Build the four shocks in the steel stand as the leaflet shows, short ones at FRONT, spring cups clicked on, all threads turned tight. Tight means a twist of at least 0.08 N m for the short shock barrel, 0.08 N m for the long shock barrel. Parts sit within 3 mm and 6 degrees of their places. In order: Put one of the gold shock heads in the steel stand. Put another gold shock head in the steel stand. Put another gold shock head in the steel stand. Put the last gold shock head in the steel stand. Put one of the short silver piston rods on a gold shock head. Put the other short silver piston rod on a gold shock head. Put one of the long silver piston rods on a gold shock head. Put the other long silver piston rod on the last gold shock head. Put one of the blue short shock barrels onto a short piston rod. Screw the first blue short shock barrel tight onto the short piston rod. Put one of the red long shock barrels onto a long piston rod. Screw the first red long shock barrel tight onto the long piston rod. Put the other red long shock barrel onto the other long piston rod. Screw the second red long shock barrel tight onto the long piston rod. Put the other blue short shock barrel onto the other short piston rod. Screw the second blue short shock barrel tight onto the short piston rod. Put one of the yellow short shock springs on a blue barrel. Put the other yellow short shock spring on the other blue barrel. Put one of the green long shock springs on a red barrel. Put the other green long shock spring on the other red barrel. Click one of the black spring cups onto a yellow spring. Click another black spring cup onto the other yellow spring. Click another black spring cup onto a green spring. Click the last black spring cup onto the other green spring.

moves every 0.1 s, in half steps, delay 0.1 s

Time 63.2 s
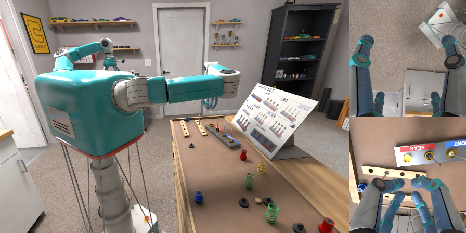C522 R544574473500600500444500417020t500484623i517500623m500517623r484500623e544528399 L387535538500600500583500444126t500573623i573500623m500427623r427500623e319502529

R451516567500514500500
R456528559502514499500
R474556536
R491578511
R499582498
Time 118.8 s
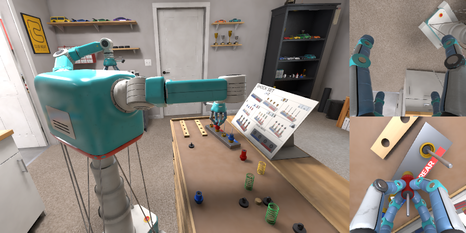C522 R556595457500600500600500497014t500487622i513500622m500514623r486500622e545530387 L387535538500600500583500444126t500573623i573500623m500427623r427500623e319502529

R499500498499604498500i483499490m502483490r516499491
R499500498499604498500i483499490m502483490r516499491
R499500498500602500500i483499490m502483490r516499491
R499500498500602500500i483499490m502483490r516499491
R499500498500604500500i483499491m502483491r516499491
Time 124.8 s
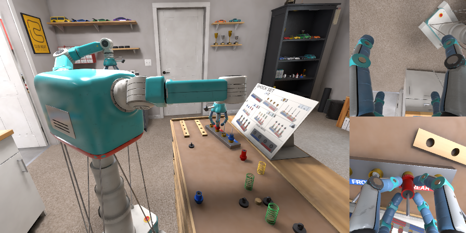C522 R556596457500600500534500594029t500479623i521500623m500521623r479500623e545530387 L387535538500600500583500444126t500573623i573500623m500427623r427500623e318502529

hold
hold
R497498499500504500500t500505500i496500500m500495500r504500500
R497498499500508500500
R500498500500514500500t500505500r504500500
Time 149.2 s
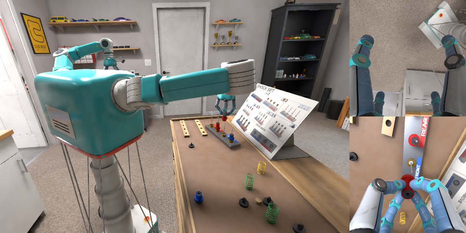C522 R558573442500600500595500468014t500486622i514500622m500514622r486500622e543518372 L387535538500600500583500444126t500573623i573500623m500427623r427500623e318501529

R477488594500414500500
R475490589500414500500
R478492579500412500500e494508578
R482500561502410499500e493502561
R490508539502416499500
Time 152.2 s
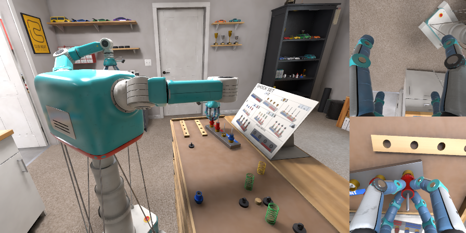C522 R551594472500600500561500579014t500486622i514500622m500514622r486500622e544534401 L387535538500600500583500444126t500573623i573500623m500427623r427500623e318502529

R499504498
R499506498
R499498498
Rt500509495i484499491m500484491r515499492
hold
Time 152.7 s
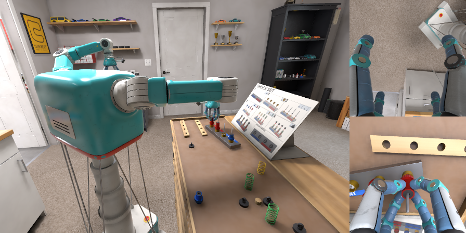C522 R551594472500600500561500579014t500486621i514500622m500514621r487500621e544534401 L387535538500600500583500444126t500573623i573500623m500427623r427500623e318502529

hold
hold
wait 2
R499494498
R499492498
R500492500
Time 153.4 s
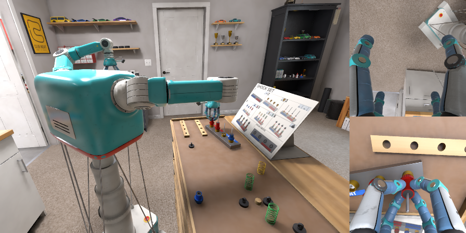C522 R551594472500600500561500579014t500486621i514500622m500513621r487500621e544534401 L387535538500600500583500444126t500573623i573500623m500427623r427500623e318502529

hold
hold
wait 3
R498498501
R498500501
R499502498
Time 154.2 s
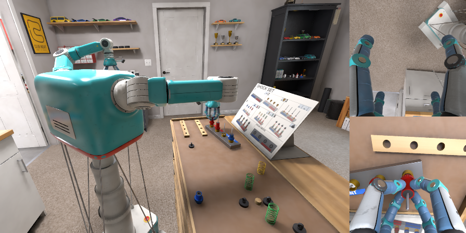C522 R551594472500600500561500579014t500486621i514500622m500513621r487500621e544534401 L387535538500600500583500444126t500573623i573500623m500427623r427500623e318502529

R499504498
R499504498
R497506499
hold
hold
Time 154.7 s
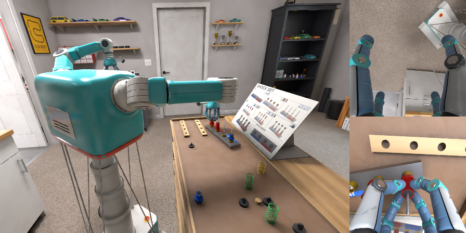C522 R551595473500600500561500579014t500486621i514500622m500513621r486500621e543534401 L387535538500600500583500444126t500573623i573500623m500427623r427500623e318502529

Ri484499491r515499492
hold
R499500498i484499491r515499492
R499500498500524500500i484499491r515499492
R499502498500568500500i484499491r515499492
R499502498500598500500i484499491r515499492
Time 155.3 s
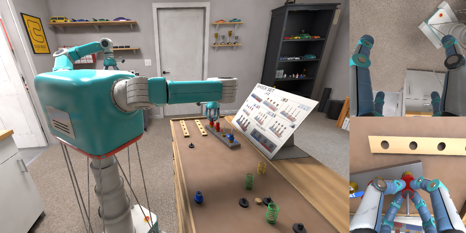C522 R551595472500600500566500575014t500486621i514500622m500513621r486500621e543534401 L387535537500600500583500444126t500573623i573500623m500427623r427500623e318502529

R499500498500608500500i484499491r515499492
R499500498500612500500i484499491r515499492
R499502498500612500500i484499491r515498492
R499500498500612500500i484498491r515498492
R497500499500610500500i484498491r515498492
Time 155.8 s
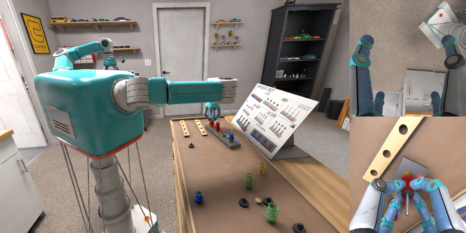C522 R551595472500600500599500488014t500486621i513500622m500513621r486500621e543535401 L387535538500600500583500444126t500573623i573500623m500427623r427500623e318502529

R498502501500610500500i484498491r515498492
R500500500499612498500i484498491r515498492
R499500498499610498500i484498491r515498492
R499502498500608500500i484498491r515498492
R499500498500608500500i484498491r515498492
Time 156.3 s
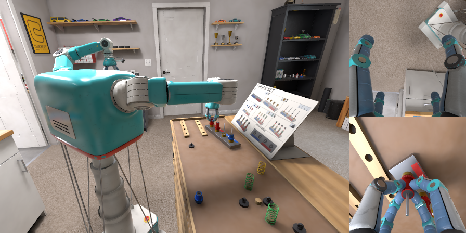C522 R551595472500600500540500408014t500486621i513500622m500513621r486500621e543536401 L387535537500600500583500444126t500573623i573500623m500427623r427500623e318502529

R500500500500610500500i484498491r515498492
R500500500499610498500i484498491r515498492
R499500498499610498500i484498491r515498492e500496500
R499502498499610498500i484498491r515498492
R499502498500610500500i484498491r515498492
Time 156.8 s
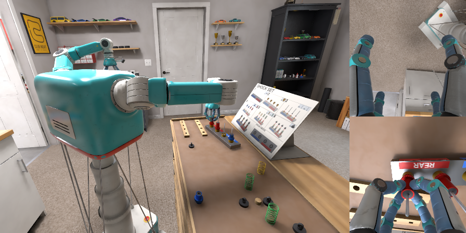C522 R551595472500600500443499418014t500486621i514500622m500513621r487500621e543536401 L387535537500600500583500444126t500573623i573500623m500427623r427500623e318501529

R499500498500610500500i484498491r515498492
R500500500500610500500i484498491r515498492
R500502500499608498500i484498491r515498492
R499502498499610498500i484498491r515498492
R499502498500610500500i484498491r515498492
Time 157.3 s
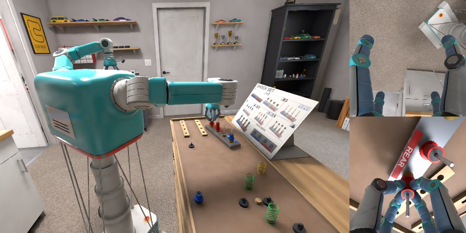C522 R551595473500600500400500506014t500486621i514500622m500513621r487500621e543536401 L387535537500600500583500444126t500573623i573500623m500427623r427500623e318501529

R499502498500612500500i484498491r515498492
R499500498500612500500i484498491r515498492
R499500498500610500500i484498491r515498492
R499502498500584500500i484498491r515498492
R499502498500540500500i484498491r515498492
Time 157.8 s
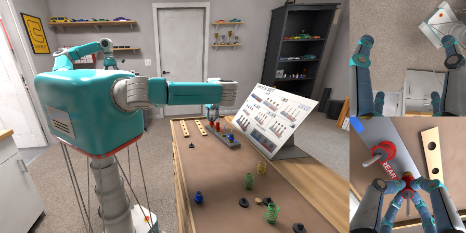C522 R551595472499600500454500589014t500486621i514500622m500513621r486500621e543537401 L387535538500600500583500444126t500573623i573500623m500427623r427500623e318501529

R499500498500512500500i484498491r515498492
Ri484498491r515498492
Ri484498491r515498492
R500500500500496500500t500505498i492499496m500492496r508499496
R500500500500494500500t500501500i499500500m500499500r501500500
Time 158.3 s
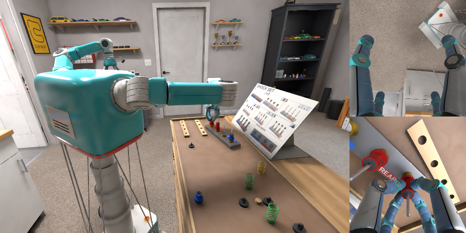C522 R551595472499600500471500596014t500486621i513500622m500513621r486500621e543537401 L387535537500600500583500444126t500573623i573500623m500427623r427500623e318501529

R499502498500488500500t500499500i501500500m500501500r499500500
R499502498500480500500t500497500i502500500m500503500r497500500
R499502498500458500500i503500500
R500498500500424500500m500502500
R497496499500400500500r499500500
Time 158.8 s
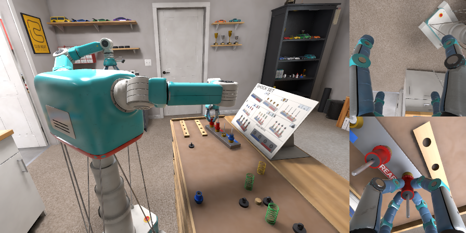C522 R551596472499600500455500589020t500483622i516500622m500516622r484500622e543537401 L387535538500600500583500444126t500573623i573500623m500427623r427500623e318501529

R497496499500394500500t500498500i502500500m500502500r497500500
R499496498500394500500t500497501i503500501m500503501r497500501
R500496500500394500500m500503501r497500501
R499496498500394500500t500498501i502500501m500503501r498500501
R499498498500394500500m500502501
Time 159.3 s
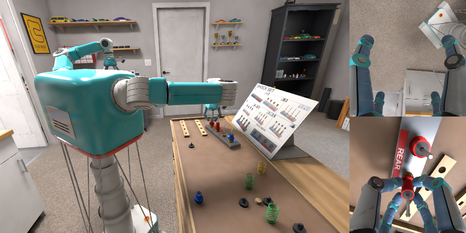C522 R551596472499600500401500513026t500480623i520500623m500519622r481500622e543537401 L387535538500600500583500444126t500573623i573500623m500427623r427500623e318501529

R499498498500394500500i501500500
R499498498500394500500
R499496498501394502500r499500500
R499496498501394502500
R499498498500394500500
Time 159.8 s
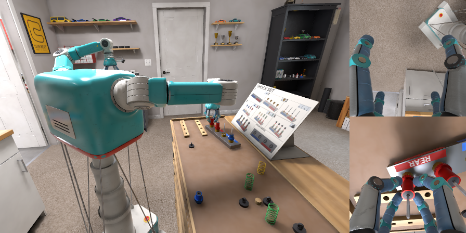C522 R551596472499600500435499424028t500479623i521500623m500521623r480500623e543536401 L387535538500600500583500444126t500573623i573500623m500427623r427500623e318501529

R499498498500394500500
R498498501500394500500
R500496500501394502500
R499496498501394502500
R499496498500392500500
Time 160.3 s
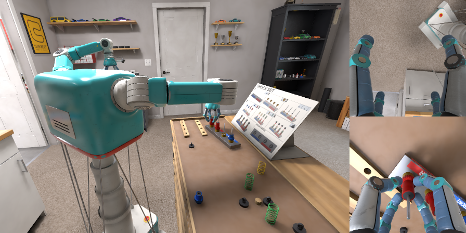C522 R551596473499600499528500404028t500479623i521500623m500521623r479500623e543536401 L387535538500600500583500444126t500573623i573500623m500427623r427500623e318501529

R499498498502394499500
R497498499500394500500
R499498498500394500500
R500496500501392502500
R500496500501394502500
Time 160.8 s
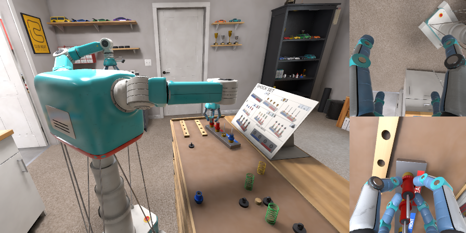C522 R551596472500600500596500471028t500479623i521500623m500521623r479500623e543536401 L387535538500600500583500444126t500573623i573500623m500427623r427500623e318501529

R499496498500394500500
R497498499500394500500
R499498498500392500500
R500498500500394500500
R499496498500394500500
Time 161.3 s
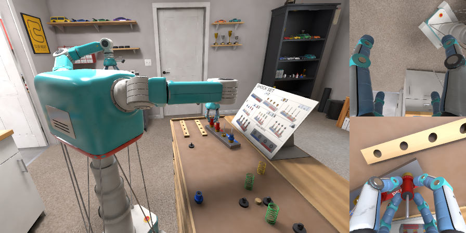C522 R551596472500600500576500565028t500479623i521500623m500521623r479500623e543535401 L387535538500600500583500444126t500573623i573500623m500427623r427500623e318501529

R497496499500418500500
R499496498500458500500
hold
hold
hold
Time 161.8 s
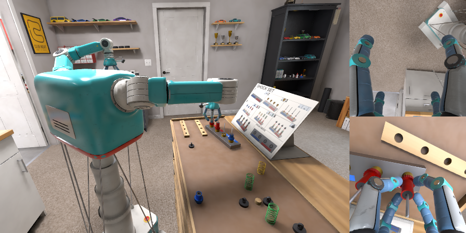C522 R551596472500600500529500596028t500479623i521500623m500521623r479500623e543535401 L387535538500600500583500444126t500573623i573500623m500427623r427500623e318501529

R497498499500504500500t500505500i495500500m500495500r504500500
R497498499500508500500
R499498498500514500500t500505500i495500500m500495500r504500500
R499498498500526500500t500503500i496500500m500496500r505500500
R500498500500558500500t500503499i496500499m500496499r503500499
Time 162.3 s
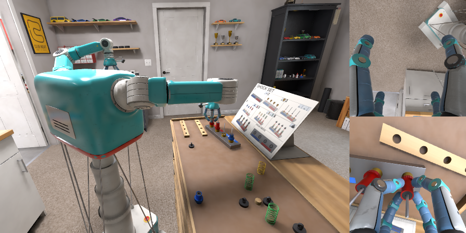C522 R551596472500600500534500594020t500484623i517500623m500517623r482500623e543535401 L387535538500600500583500444126t500573623i573500623m500427623r427500623e318501529

R500498500500590500500t500507497i490500496m500490495r509500496
R499498498500604500500t500512494i484500491m500483491r515500492e501496502
R499496498500606500500t500512493i484500490m500483490r516500491
R499496498499606498500i485500491
R499496498499606498500t500511494i486500492m500484491
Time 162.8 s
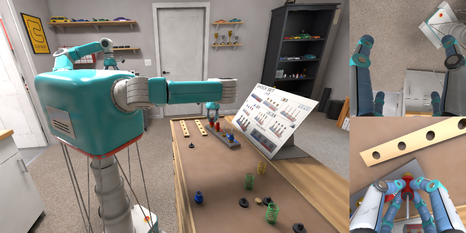C522 R551596472499600500590501543014t500486623i513500622m500514622r485500622e543535401 L387535538500600500583500444126t500573623i573500623m500427623r427500623e318502529

R497496499502606499500i485500492m500483491
R497496499502608499500t500512493i484500491m500483490r516500491
R499496498500608500500
R499496498500606500500
R499498498499606498500
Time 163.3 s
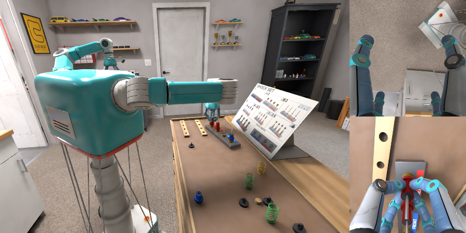C522 R551596472499600500585501447014t500487622i513500622m500514622r486500622e543535401 L387535538500600500583500444126t500573623i573500623m500427623r427500623e318502529

R499498498499608498500
R498496501500608500500
R498496501500606500500
R499498498500606500500
R499498498499606498500
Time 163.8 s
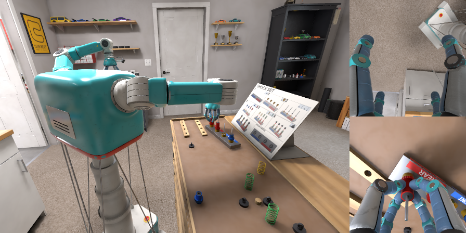C522 R551596473499600500502500400014t500487622i513500622m500514622r486500622e543536401 L387535538500600500583500444126t500573623i573500623m500427623r427500623e318502529

R499496498499608498500
R497496499500608500500e501492502
R497498499502608499500
R499498498501606497500
R499498498500608500500
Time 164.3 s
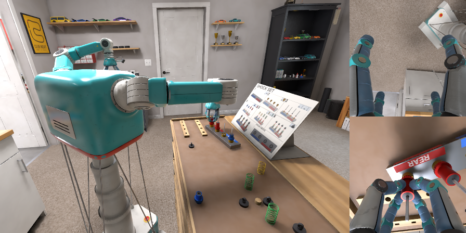C522 R551596472499600500417500444014t500487622i513500622m500514622r486500622e543535401 L387535538500600500583500444126t500573623i573500623m500427623r427500623e318502529

R500498500500606500500
R498496501500606500500
R497496499500606500500
R499496498500608500500
R499496498500606500500
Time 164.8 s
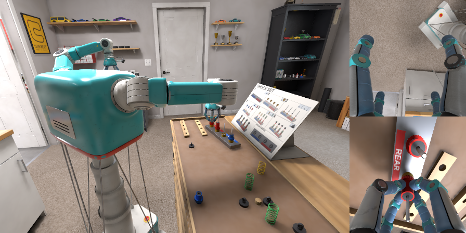C522 R551596472499600500408500539014t500487622i513500622m500514622r486500622e543536401 L387535538500600500583500444126t500573623i573500623m500427623r427500623e318502529

R500498500500608500500
R497498499500600500500
R497496499500564500500
R499496498
hold
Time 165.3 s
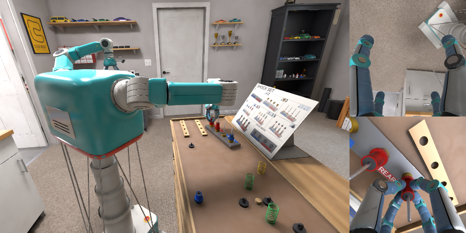C522 R551596472499600500470500595014t500487622i513500622m500514622r486500622e543537401 L387535538500600500583500444126t500573623i573500623m500427623r427500623e318502529

R499496498500500500500
Rt500509495i488500494m500487493r512500494
R499498498500496500500t500503499i496500498m500495498r504500498
R500498500500492500500t500499500i501500500m500501500r499500500
R499498498500486500500t500498500i502500500m500502500r498500500
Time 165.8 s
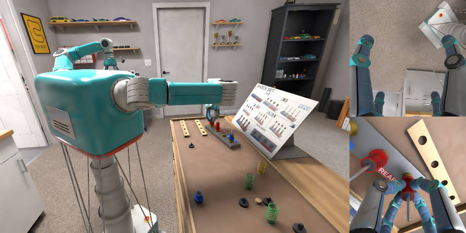C522 R551596472499600500470500595015t500486622i514500622m500514622r485500622e543537401 L387535538500600500583500444126t500573623i573500623m500427623r427500623e318502529

R497496499500474500500t500497500i503500500m500503500r497500500
R497496499500442500500t500497500i503500500m500503500r497500500
R499496498500410500500
R499498498500398500500t500498500i503500500m500503500
R499498498500394500500t500498500i503500500r498500500
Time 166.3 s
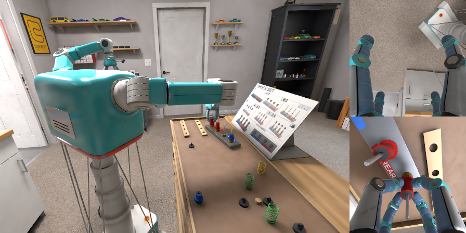C522 R551596472499600500433500574023t500482623i517500622m500518623r482500622e543537401 L387535538500600500583500444126t500573623i573500623m500427623r427500623e318502529

R500498500500394500500t500498500m500502500
R500496500500394500500i502500501r498500501
R497496499501392502500t500499501
R497498499501392502500
R499498498500394500500t500499500m500501500
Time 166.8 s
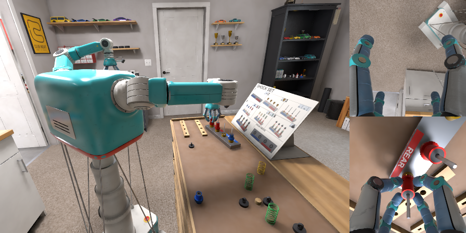C522 R551596473499600499401499484027t500480623i521500623m500520623r479500623e543536401 L387535538500600500583500444126t500573623i573500623m500427623r427500623e318502529

R499498498502394499500
R499496498502394499500
R499496498500394500500
R500496500500394500500
R500498500501392502500
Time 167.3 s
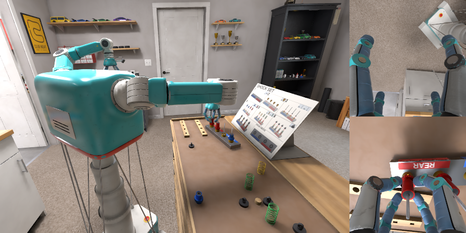C522 R551596472500600500459500409029t500479623i521500623m500521623r479500623e543536401 L387535537500600500583500444126t500573623i573500623m500427623r427500623e318502529

R499498498501394502500
R499496498500394500500
R499496498500392500500
R499496498500394500500
R499498498500394500500
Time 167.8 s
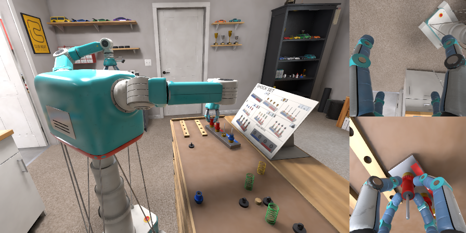C522 R551596472499600500555500416029t500479623i521500623m500521623r479500623e543536401 L387535538500600500583500444126t500573623i573500623m500427623r427500623e318502529

R500498500500394500500
R498498501501392502500
R497496499501392502500
R499496498500394500500
R499498498500394500500
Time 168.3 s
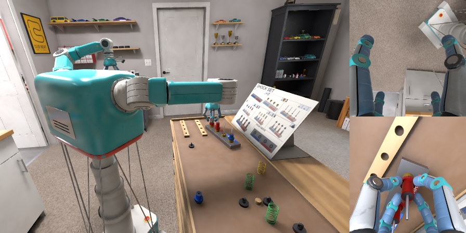C522 R551596473499600500600501500029t500479623i521500623m500521623r479500623e543536401 L387535538500600500583500444126t500573623i573500623m500427623r427500623e318502529

R499498498500394500500
R499498498500394500500
R499496498500394500500
R499496498500400500500
R499498498500438500500
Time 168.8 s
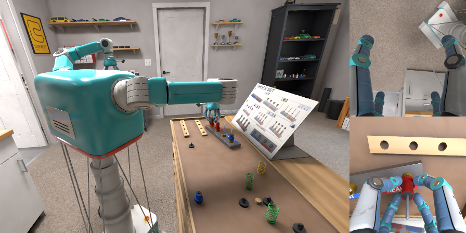C522 R551596472500600500554500584029t500479623i521500623m500521623r479500623e543535401 L387535538500600500583500444126t500573623i573500623m500427623r427500623e318502529

R497498499500478500500
hold
hold
R500496500500504500500t500504500i495500500m500497500r504500500
R500496500500508500500m500496500r505500500
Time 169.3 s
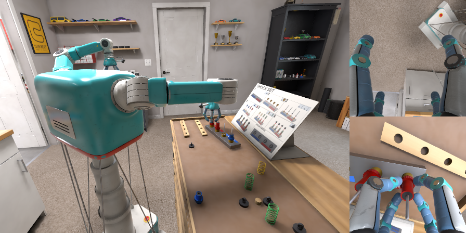C522 R551596472500600500529500596029t500479623i521500623m500521623r479500623e543535401 L387535538500600500583500444126t500573623i573500623m500427623r427500623e318502529

R499498498500514500500t500505500i494500500r505500500
R499498498500526500500t500505500m500496500r505500500
R499498498500558500500t500502500i499500499r502500499
R499496498500588500500t500504498i493500497m500494498r507500497
R499498498500604500500t500508496i485500493m500487494r514500493
